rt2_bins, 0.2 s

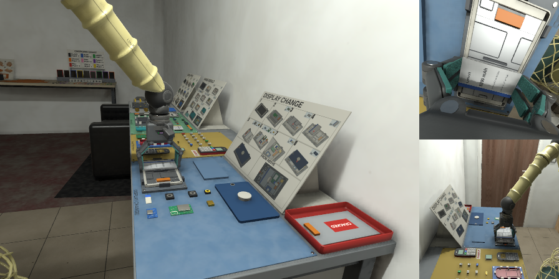R 644 98 23, 0 0 -100, -100 -7 0, 105. Base. Camera 613 -692 354, 23 93 -29, 97 -23 5

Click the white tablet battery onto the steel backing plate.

0 127 128 125 128 128 128 37 128 128 128
